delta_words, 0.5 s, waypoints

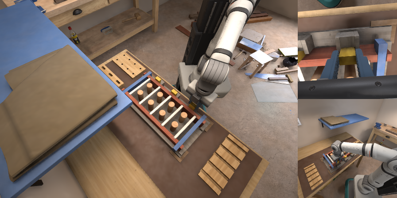R 208 568 293, -1 100 0, 69 0 -72, 29. Base. Camera 683, -1 87 49, 100 1 0

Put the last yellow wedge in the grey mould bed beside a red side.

R left 1 down 14 near 1 tipaway 0 close 29 B500500500
